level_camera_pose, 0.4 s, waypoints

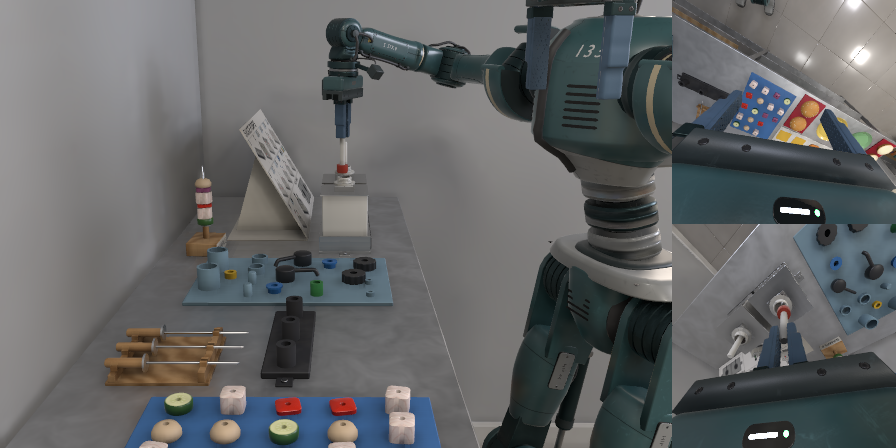R 14 207 1473, -1 100 0, -43 0 -90, 11. L 233 47 684, 0 100 0, 28 0 -96, 110. Base. Camera 1341, 0 27 96, 100 0 0
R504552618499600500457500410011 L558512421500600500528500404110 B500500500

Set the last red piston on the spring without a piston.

R507554619488599499458494410008
